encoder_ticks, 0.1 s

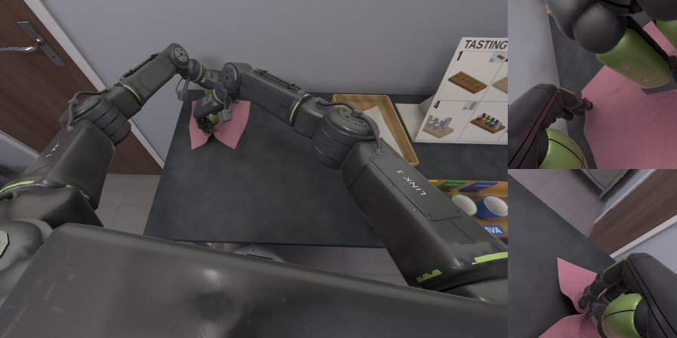R joints 75 -18 -84 38 97 -56 -50, 498 231 40, 7 0 -100, -10 99 0, 0, tips 15 57 117, 24 56 125, 3 55 123, -13 52 122, -28 55 109. L joints 67 32 -65 46 102 -58 -86, 663 239 22, 32 5 -95, -19 98 -2, 96, tips 15 11 123, 21 -104 125, 4 -105 125, -12 -106 122, -28 -104 102. Torso joints 436. Base. Head 10 60. Camera 91 14 538, 49 8 -87, 17 -98 0
2900,1849,1092,2485,3153,1413,1482,0,15,57,117,24,56,125,3,55,123,-13,52,122,-28,55,109,2816,2407,1306,2566,3206,1388,1070,96,15,11,123,21,-104,125,4,-105,125,-12,-106,122,-28,-104,102,436,0,0,2048,2162,2731

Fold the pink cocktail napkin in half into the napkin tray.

2900,1849,1092,2486,3152,1413,1483,0,20,74,105,20,38,116,4,48,120,-13,52,122,-28,55,109,2812,2404,1307,2562,3205,1391,1065,96,15,11,123,21,-105,125,5,-105,125,-12,-106,122,-28,-104,103,436,0,0,2048,2161,2731
